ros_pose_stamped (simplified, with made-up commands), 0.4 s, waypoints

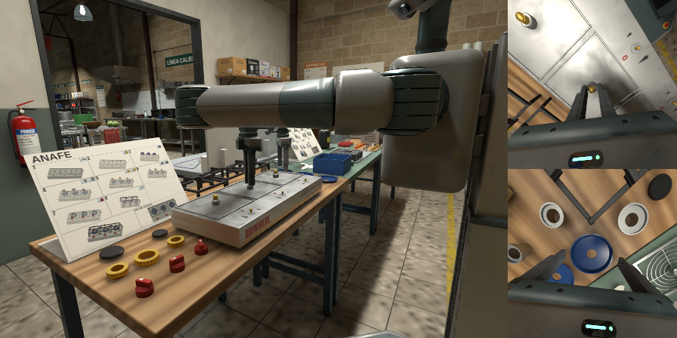R 719 -480 39, 0 0 -100, 67 -74 0, 128. L 581 23 101, 0 1 -100, -83 55 0, 24. Base. Camera 8 813 375, 56 -80 -23, -82 -57 -3
right_pose: {position: {x: 0.7193, y: -0.4800, z: 0.0393}, orientation: {x: -0.934, y: -0.357, z: 0.000, w: 0.002}}
right_gripper: {position: 0.1280}
left_pose: {position: {x: 0.5811, y: 0.0230, z: 0.1005}, orientation: {x: -0.473, y: 0.881, z: 0.004, w: 0.002}}
left_gripper: {position: 0.0240}
base: {forward: 0.0000, left: 0.0000, turn_left: 0.000}

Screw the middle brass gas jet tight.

right_pose: {position: {x: 0.7194, y: -0.4799, z: 0.0394}, orientation: {x: -0.934, y: -0.357, z: 0.000, w: 0.001}}
left_pose: {position: {x: 0.5810, y: 0.0223, z: 0.1004}, orientation: {x: -0.476, y: 0.879, z: 0.004, w: 0.002}}
left_gripper: {position: 0.0000}
